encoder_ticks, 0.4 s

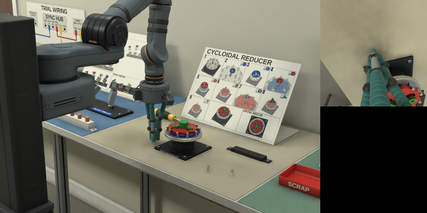R joints 18 -27 55 136 2 -13 -107, 453 -5 23, 1 1 -100, 86 51 1, 8. Torso joints 891. Base. Camera -650 -1079 655, 69 65 -32, 69 -72 1
2248,1738,2676,3596,2073,1896,835,8,891,0,0,2048

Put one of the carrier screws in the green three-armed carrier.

2248,1738,2667,3600,2071,1901,834,0,891,0,0,2048
